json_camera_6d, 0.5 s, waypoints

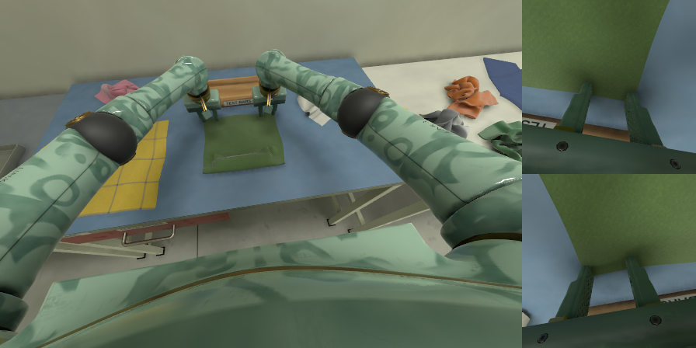R 24 -243 687, -3 27 96, -99 15 -7, 39. L -198 -217 673, -3 28 96, -99 13 -7, 39. Base. Camera 1366, 0 -47 -88
{"right": {"position": [0.024, -0.243, 0.687], "rotation": [0.161, 0.951, -0.262, -0.986, 0.147, -0.072], "gripper": 0.039}, "left": {"position": [-0.198, -0.217, 0.673], "rotation": [0.146, 0.951, -0.273, -0.989, 0.130, -0.073], "gripper": 0.039}, "base": [0.000, 0.000, 0.000]}

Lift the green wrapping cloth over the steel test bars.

{"right": {"position": [0.021, -0.243, 0.689], "rotation": [0.161, 0.951, -0.263, -0.986, 0.147, -0.072], "gripper": 0.031}, "left": {"position": [-0.195, -0.216, 0.675], "rotation": [0.146, 0.951, -0.274, -0.989, 0.130, -0.074], "gripper": 0.032}, "base": [0.000, 0.000, 0.000]}
